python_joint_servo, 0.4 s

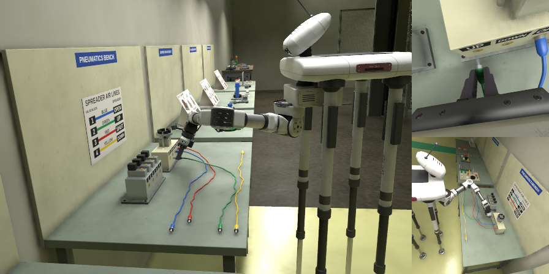R joints -34 104 97 112 -76 -70 -73, 765 -183 869, 42 -6 -90, -16 -99 -1, 15. Torso joints 575. Base. Camera 622 1487 1420, 0 -97 -26, -100 2 -5
arm.servo_j([-0.589, 1.815, 1.699, 1.948, -1.322, -1.219, -1.280])
arm.gripper.move(0.015)
torso.move(0.575)
base.move(0.000, 0.000, 0.000)

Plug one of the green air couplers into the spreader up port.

arm.servo_j([-0.581, 1.813, 1.700, 1.938, -1.321, -1.219, -1.276])
arm.gripper.move(0.000)
